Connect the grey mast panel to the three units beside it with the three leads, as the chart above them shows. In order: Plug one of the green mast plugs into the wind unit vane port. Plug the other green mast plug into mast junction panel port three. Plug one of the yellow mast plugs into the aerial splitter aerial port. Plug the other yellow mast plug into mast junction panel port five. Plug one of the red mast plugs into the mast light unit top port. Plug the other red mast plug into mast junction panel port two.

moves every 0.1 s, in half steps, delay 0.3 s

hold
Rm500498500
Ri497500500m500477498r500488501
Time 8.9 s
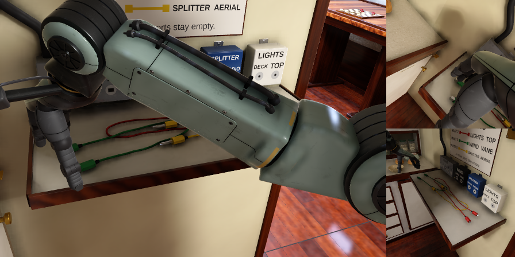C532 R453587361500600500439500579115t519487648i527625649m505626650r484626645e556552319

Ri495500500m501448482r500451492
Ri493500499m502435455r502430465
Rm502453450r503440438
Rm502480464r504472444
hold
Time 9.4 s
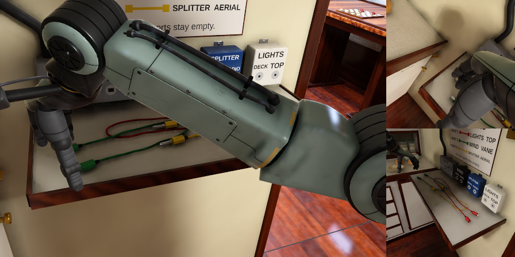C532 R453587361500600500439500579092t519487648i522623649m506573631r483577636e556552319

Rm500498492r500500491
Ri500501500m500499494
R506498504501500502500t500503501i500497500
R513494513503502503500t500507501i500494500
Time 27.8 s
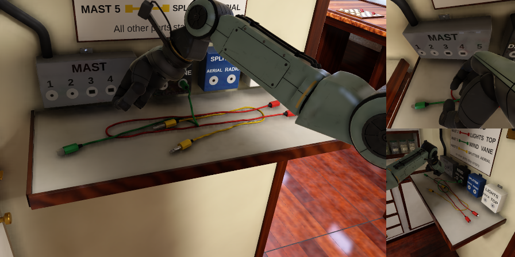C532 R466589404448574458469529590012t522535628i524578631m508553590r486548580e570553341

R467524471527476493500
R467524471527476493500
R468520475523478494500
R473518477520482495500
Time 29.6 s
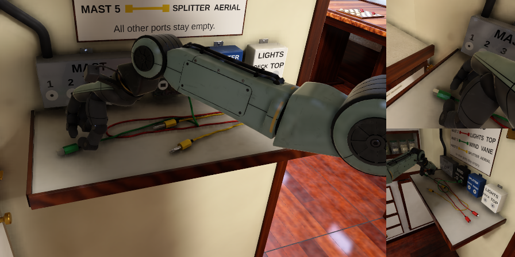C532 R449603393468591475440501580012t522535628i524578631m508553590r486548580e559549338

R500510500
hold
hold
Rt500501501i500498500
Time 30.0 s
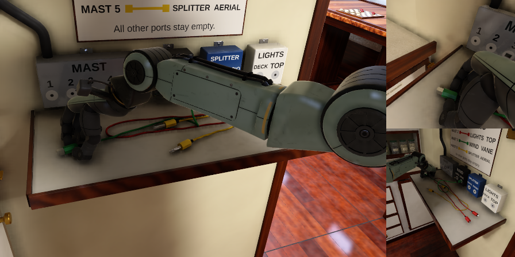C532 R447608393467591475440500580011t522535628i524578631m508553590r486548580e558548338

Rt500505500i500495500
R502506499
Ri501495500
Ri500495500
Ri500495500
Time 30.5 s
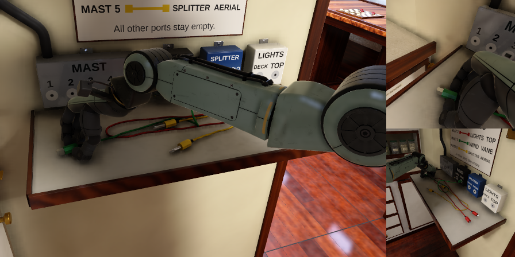C532 R447608393467591475440500580006t523538628i524574631m508553590r486548580e558548338

Rt499500499i500497498
Rt501507496i502492495m500500497r500500497
Rt501514493i503487492m500499496r500500496
Rt502515493i503487492
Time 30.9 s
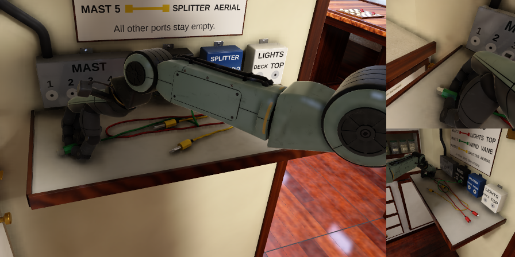C532 R447608393467591476440500580004t523539628i524570631m508553590r486548580e558548338

Rt501516494i502485493m500500496r500500496
Rm500500496
Rm500500496r500500497
R500500500m500500496r500501497
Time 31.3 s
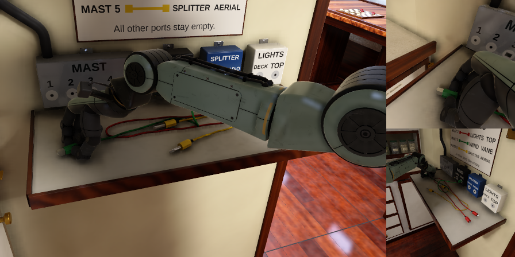C532 R447608393467591475440500580001t523540627i525569629m508552585r486548575e558548338

R500498500
R500488500t502514494i503487493m500500496r500501497
R501478502498502501500t502510496i502490495r500501497
R504468505496504501500t501506498i500494497m500500497r500501497
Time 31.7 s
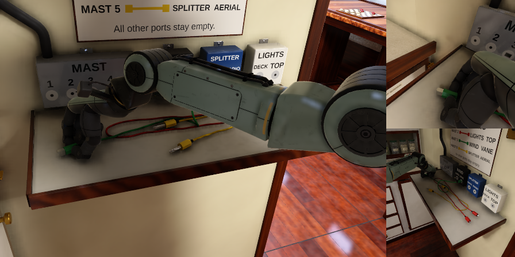C532 R447608393467591475440500580001t522540628i524569630m508552580r486549571e558548338

R507464508492506501500m500501498r500501498
R510464516484512503500r500502499
R511464521479518507500m500502499
R515466525477522506500
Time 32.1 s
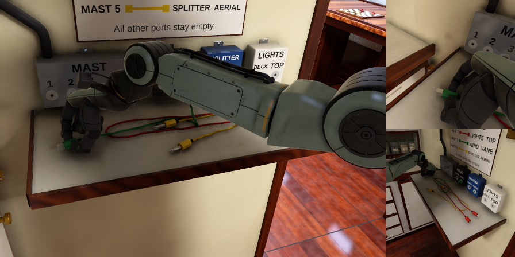C532 R447603394466591474442502581002t522540628i524569631m508552577r486550568e559549338

R518470528475522506500
R515474526473522507500
R514478523473524507500
R512484517475524506500
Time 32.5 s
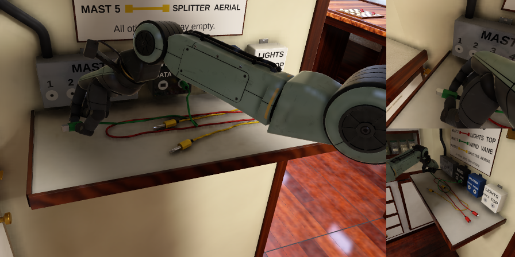C532 R450595398458584466454513588003t522540628i524569631m508554575r486552568e560548341

R510492511475522506500
R505496509473522507500
R504498507473524507500
R504502507475524506500
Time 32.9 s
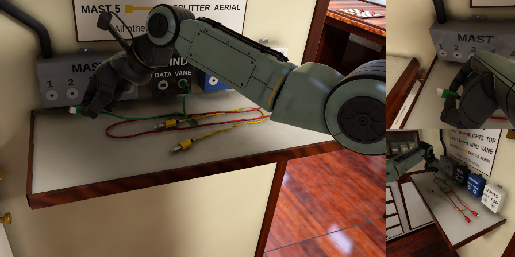C532 R453590402447573458469529591003t522540628i524569631m508554575r486552568e562548344

R504502505475522506500t502508496i501493496
R504502505475522506500t502507497i501493497
R504502505475524506500
R503502503473524507500
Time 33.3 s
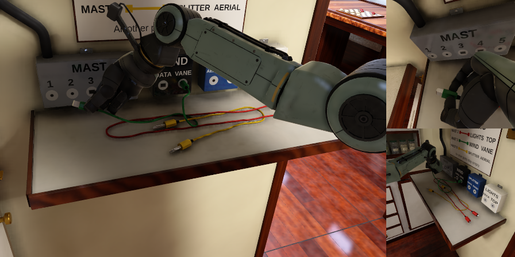C532 R453590404435561455483546587003t522540628i524569631m508554575r486552568e563548345

R503500503473522507500
R504500505475522506500
R504500505475524506500
R503500503473524507500
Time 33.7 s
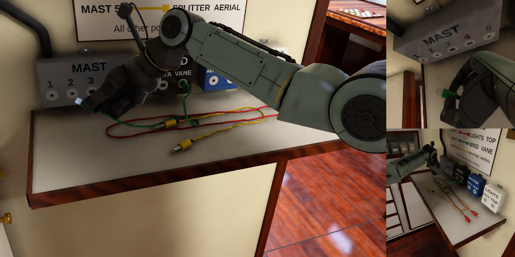C532 R453589405423546457496564576003t523540628i524570631m508554575r486552568e564549345

R503500503473522507500
R503502503475522506500
R503502503475524506500t500508497i501491496
R504500501475524506500
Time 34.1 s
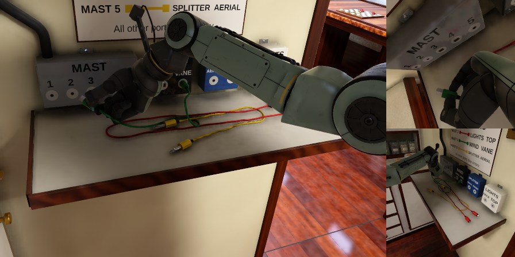C532 R453589406414535463504577563003t523540628i524570631m508554575r486552568e565549345

R504500501475522506500
R503500501473522507500
R501500502473524507500
R501502502473524507500
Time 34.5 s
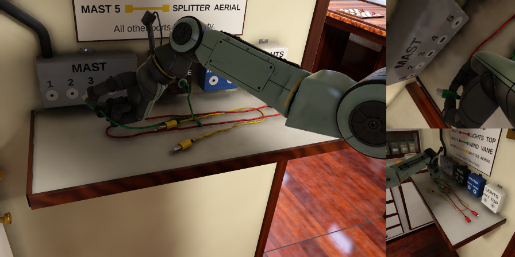C532 R454589407407524473510588546003t522540628i524569631m508554575r486552568e567551344

R503500501475522508500
R503500501475522506500
R502500499475524506500
R500500500477522506500
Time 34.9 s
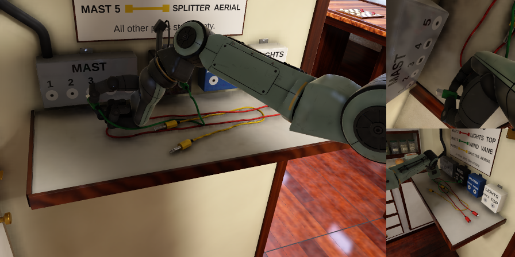C532 R454588408402515487511596524003t522540628i524569631m508554575r486552568e568552343

R501500502481518506500
R501498502487512504500
R502500499491506503500
hold
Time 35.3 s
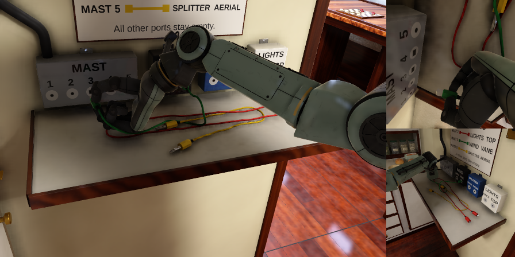C532 R454588409400509502509600505003t522540628i524569631m508554575r486552568e570553341

R500500500
hold
hold
R497504510497502499500
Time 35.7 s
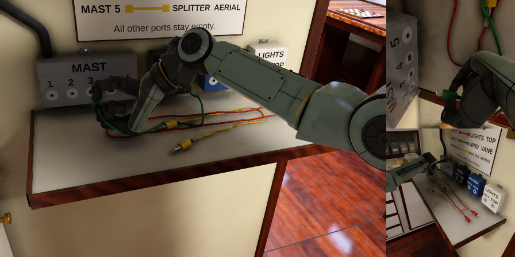C532 R454588409400507506506600499003t522540628i524569631m508554575r486552568e570553341

R493508522495502497500
R484512541494502496500
R480518553492502494500t502509497i502490495
R479516551492502496500
R484510546495502497500t501511496i502489494
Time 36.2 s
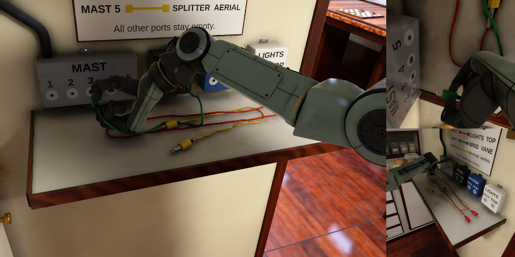C532 R453589412401508506508600496003t522540628i524569631m508554575r486552568e566549346

R490504533t502513495i503487493
R494500521499500498500t502514494i503486492
R498500511t502513494
R498498507t502511495i501488494r500500499
